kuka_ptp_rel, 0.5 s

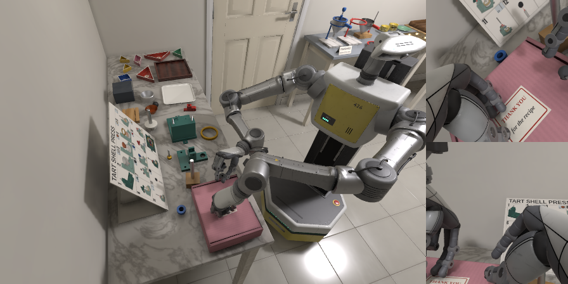R joints 46 49 -61 115 -19 -71 121, 720 -152 917, 74 32 -60, 67 -45 59, 5, tips 16 35 134, 17 66 135, 7 47 80, -11 43 71. L joints 91 23 -78 65 82 -63 30, 779 -54 884, -16 10 -98, -82 54 19, 22, tips 15 -32 135, 25 -70 136, 7 -69 135, -11 -43 71. Torso joints 584. Base. Camera 1109 210 1680, -47 -50 -73, -75 66 3

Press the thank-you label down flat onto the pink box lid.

R: PTP_REL {A1 2.88, A2 -6.36, A3 -1.05, A4 -7.55, A5 3.66, A6 0.88, A7 -0.29}
R: GRIP(5.2)
L: PTP_REL {A1 0.10, A2 0.03, A3 0.03, A4 0.08, A5 0.03, A6 -0.10, A7 0.06}
L: GRIP(23.1)
SET_torso({t1 -1.1})
